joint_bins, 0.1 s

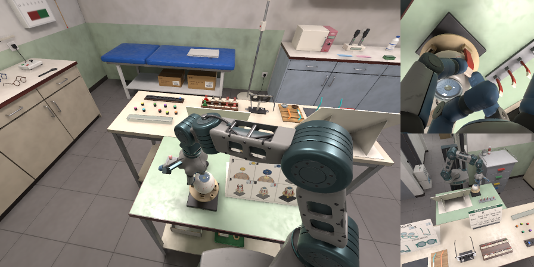R joints 39 -106 20 94 8 62 59, 377 266 156, 8 2 -100, 100 1 8, 10, tips 0 -13 157, 126 0 136, 0 16 159, 24 0 98. Torso joints 576. Base. Camera 21 177 732, 71 12 -69, 17 -99 0

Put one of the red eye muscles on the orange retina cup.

128 128 129 128 128 127 128 0 128 128 128 128 128 128 128 128 128 128 128 128 128 128 128 128
